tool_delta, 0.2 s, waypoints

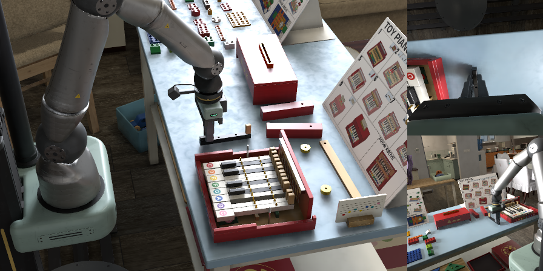R 4 1028 1278, 0 100 1, -23 -1 97, 10. Base. Camera 1059, -1 63 78, 100 1 0

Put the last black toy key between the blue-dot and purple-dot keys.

R500497474500500500490 B500500500
